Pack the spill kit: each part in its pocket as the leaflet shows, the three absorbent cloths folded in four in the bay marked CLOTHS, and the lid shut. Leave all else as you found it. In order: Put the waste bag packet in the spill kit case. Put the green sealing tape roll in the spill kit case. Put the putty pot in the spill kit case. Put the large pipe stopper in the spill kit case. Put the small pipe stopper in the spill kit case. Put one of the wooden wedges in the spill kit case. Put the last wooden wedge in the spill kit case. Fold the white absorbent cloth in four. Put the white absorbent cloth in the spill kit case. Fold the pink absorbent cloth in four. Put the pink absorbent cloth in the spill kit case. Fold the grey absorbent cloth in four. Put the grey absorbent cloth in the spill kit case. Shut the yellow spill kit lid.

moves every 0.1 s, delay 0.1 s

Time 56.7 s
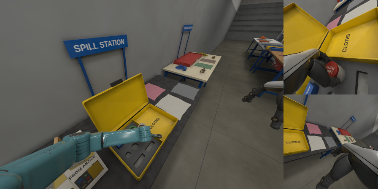C537 R598558305500600500517500599096t515488623i521606624m504606625e633549234 L502657340500600500518500402047t515485624i522422625m504423626e437596293

L500506500
L500505500
L500505500
L500505500
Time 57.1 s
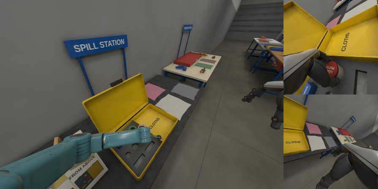C537 R598558305500600500517500599096t515488623i521606624m504606625e633550234 L502660340500600500518500402047t515485624i522422625m504423626e438596292

L500505500
L500505500
L500504500
L500499500
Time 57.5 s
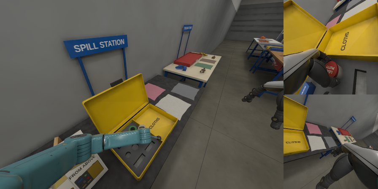C537 R598558305500600500517500599096t515488623i521606624m504606625e633550234 L502661340501600500518500402047t515485624i522423625m504423626e438597292

hold
hold
Lt502483497i498510498m501506498
hold
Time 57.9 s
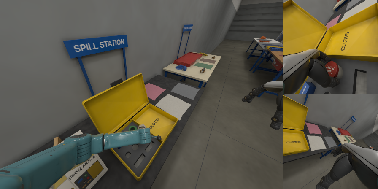C537 R598558305500600500517500599096t515488623i521606624m504606625e633549234 L502661340500600500518500402047t515485624i522423625m504423626e438597292

L500500500
Lt501488499i500507499m501504499
Lt500497500i500502500m500501500
Lt499501500i500499500m500499500
Li500499500m500499500
Lt500501500i500498500m500498500
Lt500502500i500498500m500497500
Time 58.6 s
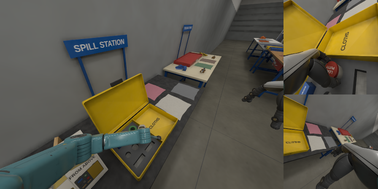C537 R598558305500600500517500599096t515488623i521606624m504606625e633549234 L502661340500600500518500402051t515487624i521420625m504421625e438597292

Lt500506500i500494500m500493500
Lt500507500i500494500m500493500
Lt500504500
Li500498500
hold
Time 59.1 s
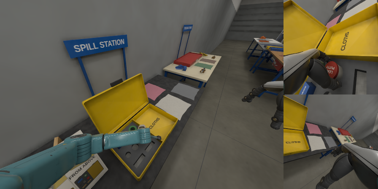C537 R598558305500600500517500599096t515488623i521606624m504606625e633550234 L502661340500600500518500402065t515493624i521414625m504413625e438597292

hold
Lt500499500i500501500m500501500
L500495500t500495500i500505500m500505500
L499488500t500495500
L497477500t500495500i500505500m500505500
L495466499t500496500i500504500m500505500
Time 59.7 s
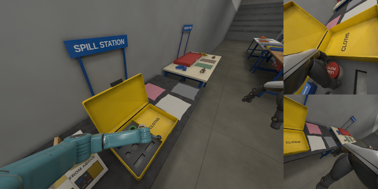C537 R598558305500600500517500599096t515488623i521606624m504606625e633550234 L502659340501600500518500402057t515490624i521417625m504417625e437596292

L489458499500499500500t500501500i500501500m500501500
L483455499500498501500t500495500i500503500m500502500e481485510
L476455499500497501500t500499500i500501500e477484510
L472457498t500496500i500503500m500502500e474485507
